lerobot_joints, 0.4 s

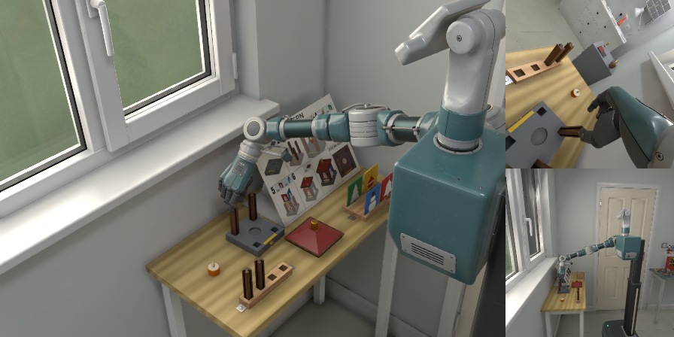R joints 66 19 -74 35 110 -65 -102, 677 -90 155, 21 3 -98, -17 99 0, 23, tips 15 21 124, 15 74 126, 6 44 74, -9 40 66, -22 39 59. Torso joints 826. Base. Camera -240 871 1192, 54 -62 -57, -77 -64 -5
{"j1.pos": 65.8, "j2.pos": 19.2, "j3.pos": -73.9, "j4.pos": 35.5, "j5.pos": 109.7, "j6.pos": -65.4, "j7.pos": -102.1, "grip.pos": 24, "thumb_x.pos": 14.9, "thumb_y.pos": 20.7, "thumb_z.pos": 124.1, "index_x.pos": 15.1, "index_y.pos": 73.8, "index_z.pos": 126.0, "middle_x.pos": 6.2, "middle_y.pos": 43.6, "middle_z.pos": 74.3, "ring_x.pos": -9.5, "ring_y.pos": 39.6, "ring_z.pos": 65.6, "little_x.pos": -21.6, "little_y.pos": 39.0, "little_z.pos": 59.0, "t1.pos": 825.7, "forward.pos": 0.0, "left.pos": 0.0, "turn_left.pos": 0.0}

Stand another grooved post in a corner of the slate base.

{"j1.pos": 65.4, "j2.pos": 20.7, "j3.pos": -77.0, "j4.pos": 42.6, "j5.pos": 111.7, "j6.pos": -71.1, "j7.pos": -112.3, "grip.pos": 23, "thumb_x.pos": 15.2, "thumb_y.pos": 20.4, "thumb_z.pos": 124.1, "index_x.pos": 15.0, "index_y.pos": 73.5, "index_z.pos": 126.0, "middle_x.pos": 6.2, "middle_y.pos": 43.7, "middle_z.pos": 74.7, "ring_x.pos": -9.5, "ring_y.pos": 39.6, "ring_z.pos": 65.7, "little_x.pos": -21.5, "little_y.pos": 39.0, "little_z.pos": 59.1, "t1.pos": 826.1, "forward.pos": 0.0, "left.pos": 0.0, "turn_left.pos": 0.0}
